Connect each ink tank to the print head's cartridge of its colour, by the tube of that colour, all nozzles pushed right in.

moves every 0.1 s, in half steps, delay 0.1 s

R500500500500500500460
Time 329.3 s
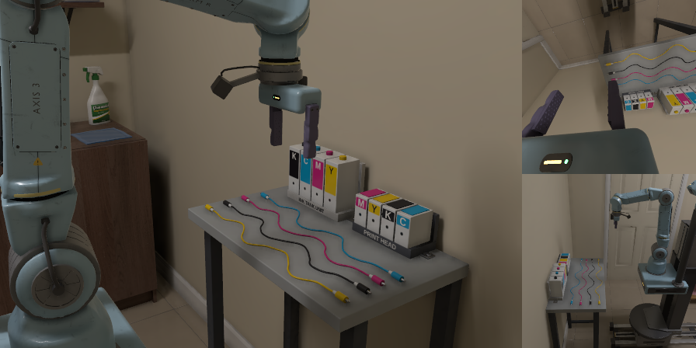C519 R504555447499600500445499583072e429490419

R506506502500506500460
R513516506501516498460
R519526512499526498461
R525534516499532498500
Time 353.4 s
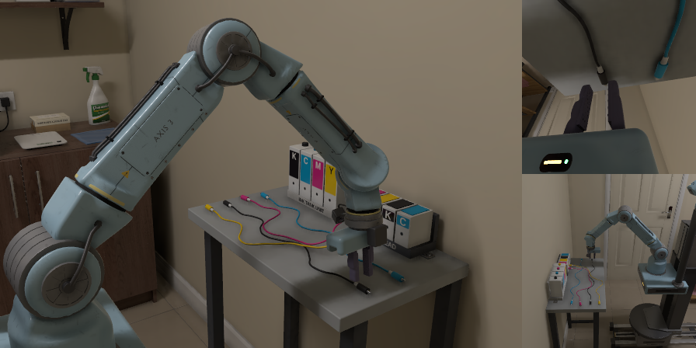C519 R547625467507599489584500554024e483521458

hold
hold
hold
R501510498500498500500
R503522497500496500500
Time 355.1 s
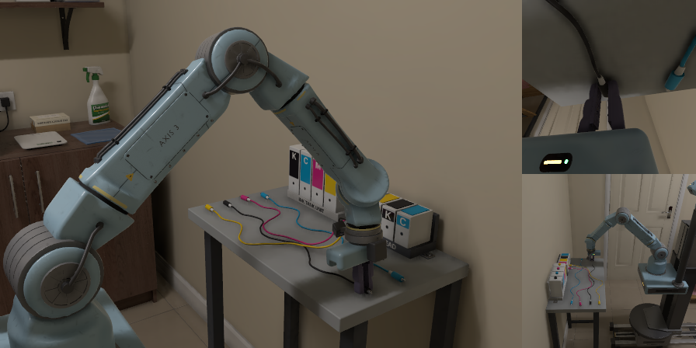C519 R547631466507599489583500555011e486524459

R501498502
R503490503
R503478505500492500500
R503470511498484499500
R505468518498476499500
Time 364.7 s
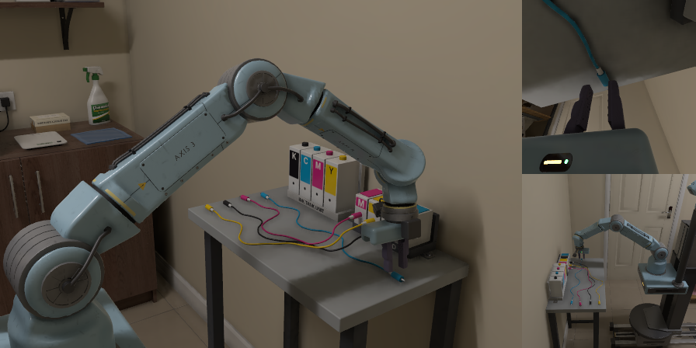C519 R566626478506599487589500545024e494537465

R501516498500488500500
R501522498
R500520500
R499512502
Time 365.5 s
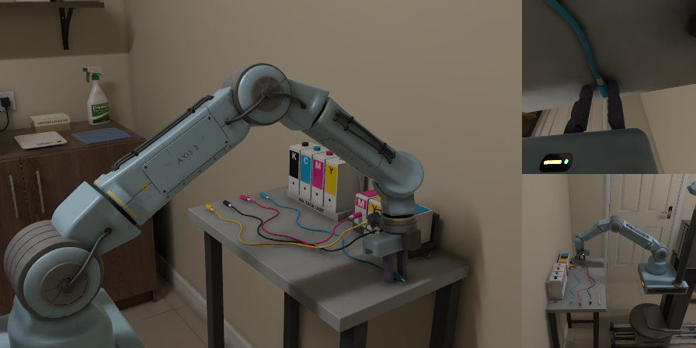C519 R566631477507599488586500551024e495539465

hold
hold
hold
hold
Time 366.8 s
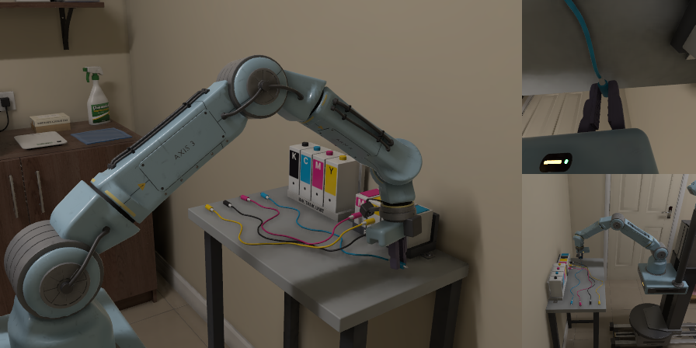C519 R566625480510599490573500569011e494534462

R499484518500462500500
R499486518500462500500
R498486522500462500500
R498486522500464500500
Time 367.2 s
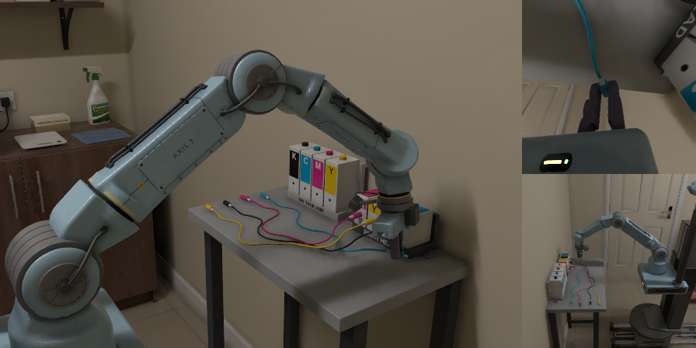C519 R566621484512599494546500589011e493531460

R498490520500464500500
R498492520500464500500
R498492520500462500500
R496494522500462500500
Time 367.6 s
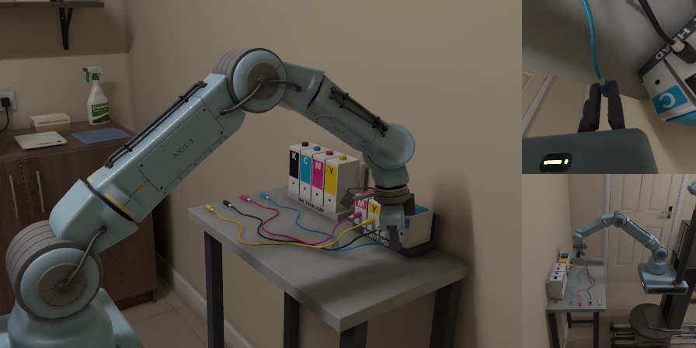C519 R565618489514599498519500598011e493531458

R496496520500464500500
R498498520498462499500
R499502518498462499500e510504486
R497504518500464500500
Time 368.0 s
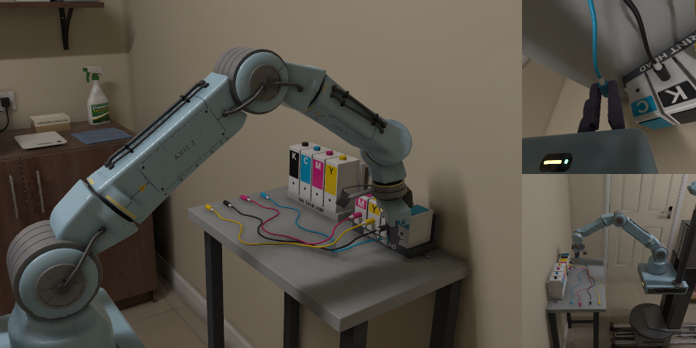C519 R565617494514599501490500599011e495531456

R498504514502464501500
R496504515500464500500
R499504512500464500500
R499504512500466500500
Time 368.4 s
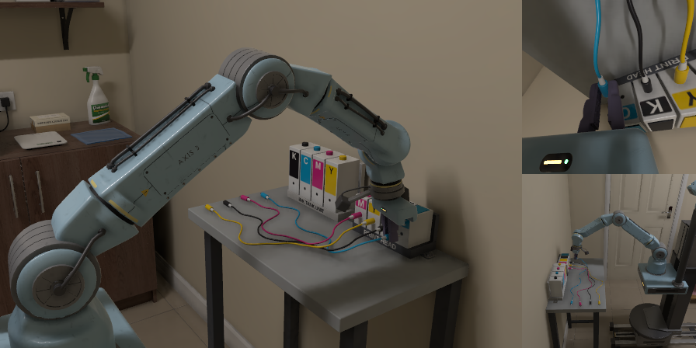C519 R564618497513599505463500593011e497532453

R500504508500472500500
R498504506500480500500
hold
hold
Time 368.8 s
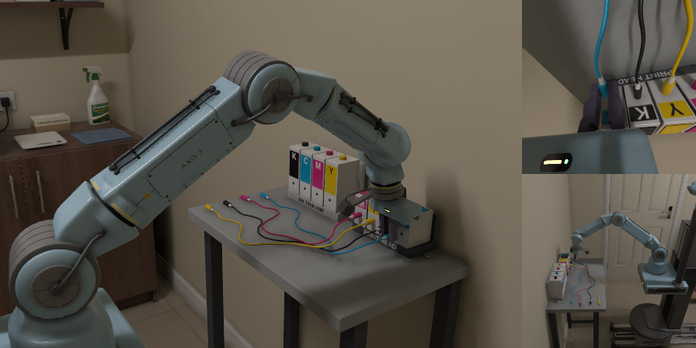C519 R564619498512599508446500584011e498533452

hold
R508502507500498500500
R516506511
R516506511
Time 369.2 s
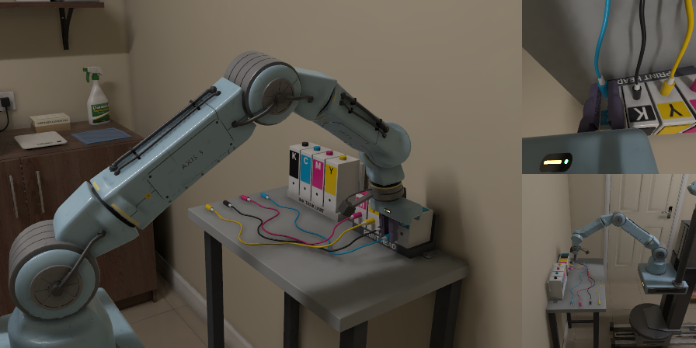C519 R564619499512599508445500584011e498534452

R514502508
R512500508
R512502508
R512500508
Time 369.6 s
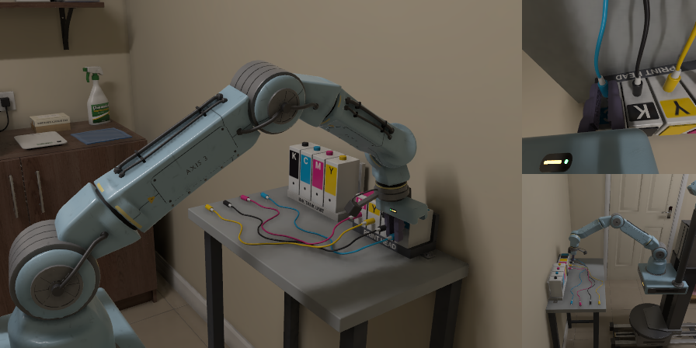C519 R568620501512599508445500584011e501538454

R514500508
R516500509
R518500509
R518500509
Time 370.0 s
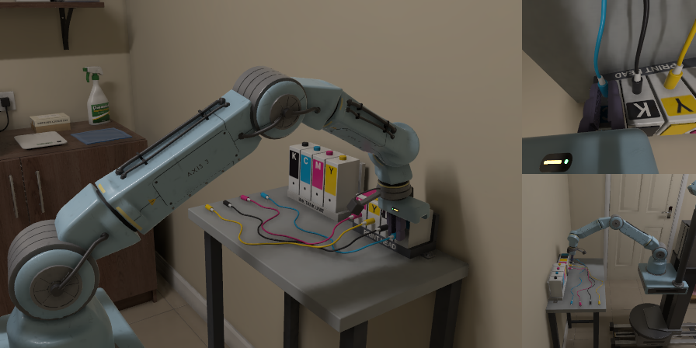C519 R569620502510599507446500584011e502540456

hold
R509500505
R504500501
R500500500
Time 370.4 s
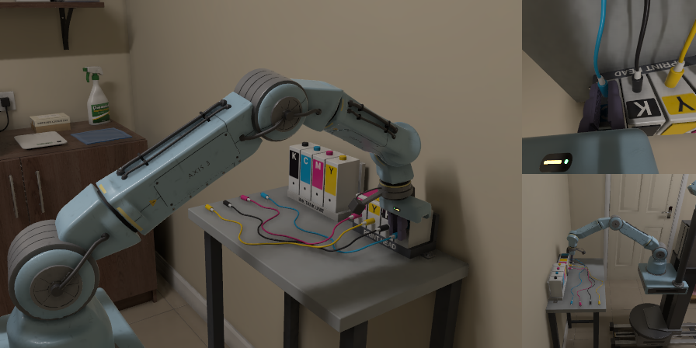C519 R569620502511599507445500584011e502540456

R499500498
hold
hold
R499500498500500500513
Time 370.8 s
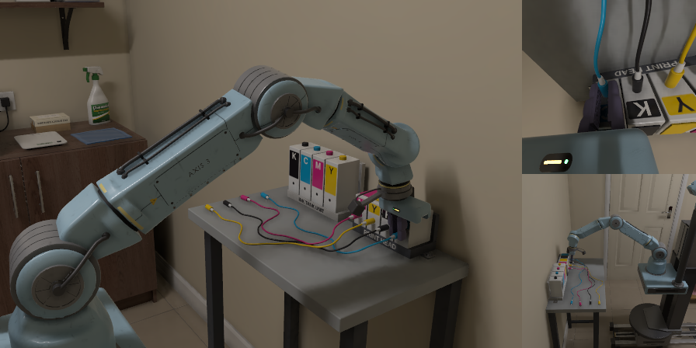C519 R569620502512599508445500584011e501539455

hold
hold
hold
hold
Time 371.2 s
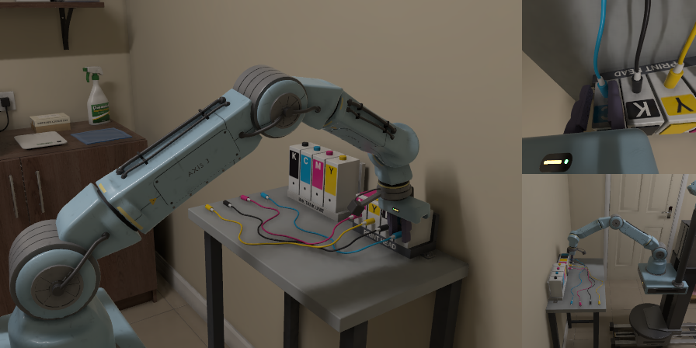C519 R569620502512599508445500583024e501539455

R498496499
R496490499
R492480498
R486470498
R470466504500492500500
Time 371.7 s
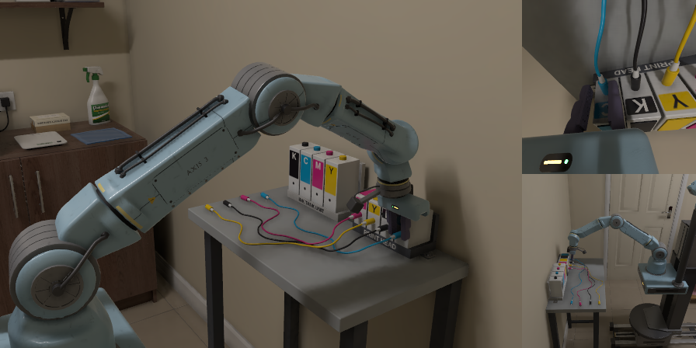C519 R568617502512599508445500584024e499536454

R452466515502482499500
R438470528506476500500
R425474534508472500500
R417480542509466498500
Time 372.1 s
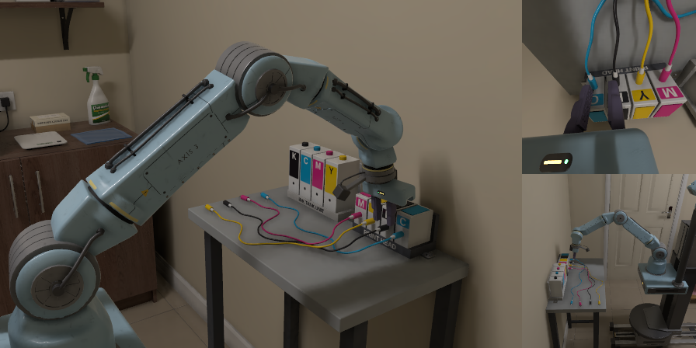C519 R556610506511599513434498575024e492526452

R413482549509464498500
R410486553509464498500
R406490556509464498500
R404494557509464498500
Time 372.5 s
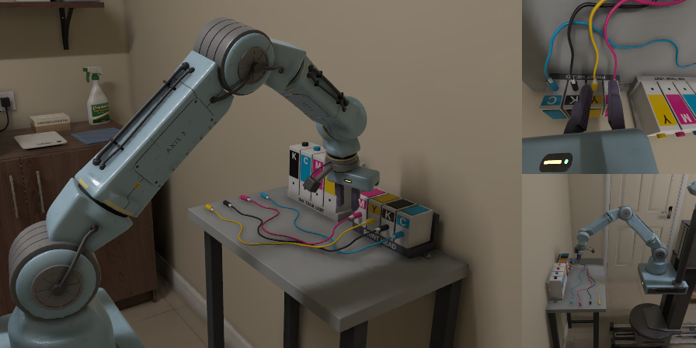C519 R537607517508597522416495554024e485519451

R406496558509464498500
R406498558509464498500
R408502558509464498500
R406506558509462498500
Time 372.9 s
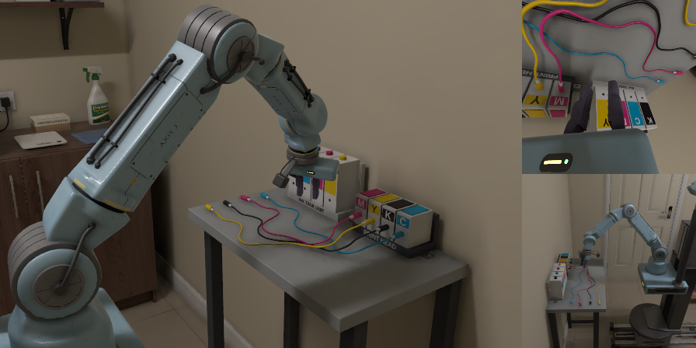C519 R516606529502595530404493528024e480516453

R406506558509462498500
R408510558511464499500
R407514560511464499500
R410518559509464498500
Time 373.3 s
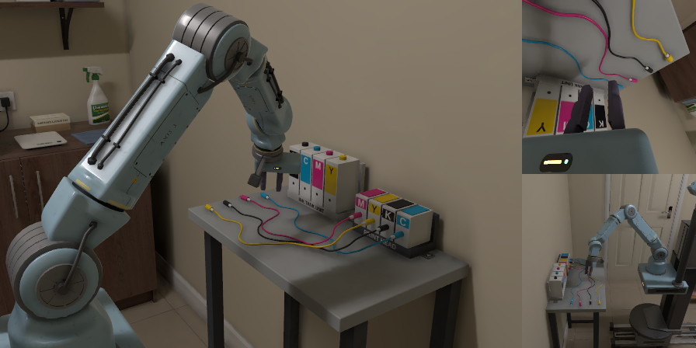C519 R495608542494593536400494500024e479518458

R410520557509464498500
R416526552509464498500
R421530548509464496500
R431536542509468498500
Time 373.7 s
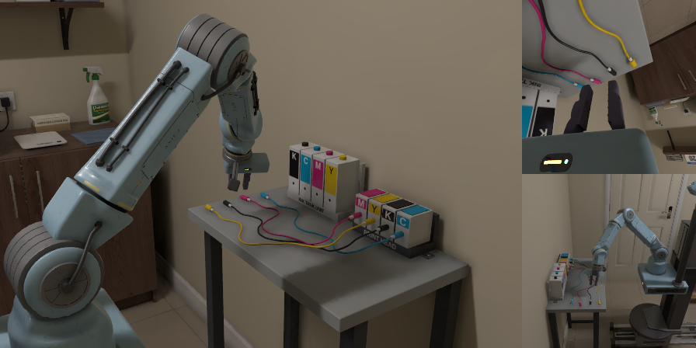C519 R476613554485591539404496471024e479523467

R441542537509470498500
R456542529507476498500
R469536520504482499500
R485520510
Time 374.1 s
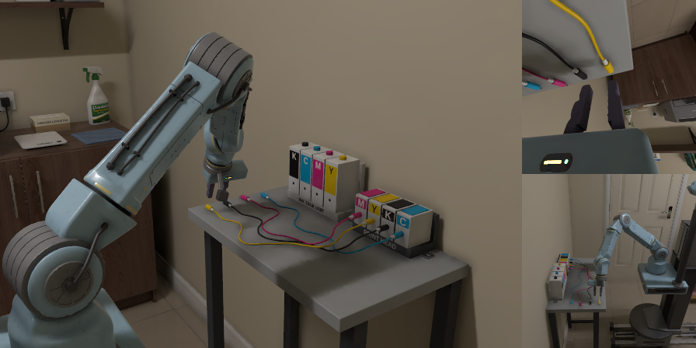C519 R465621561478589541411499454024e480529473

R495506503
hold
R501500498500500500500
R501504498500498500500
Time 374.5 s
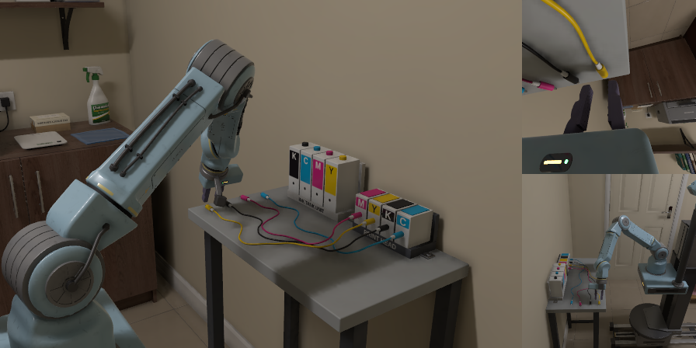C519 R463623563477588540413500450024e481531475

R499514502500494500500
R497526503500488500500
R497528503
R498522501
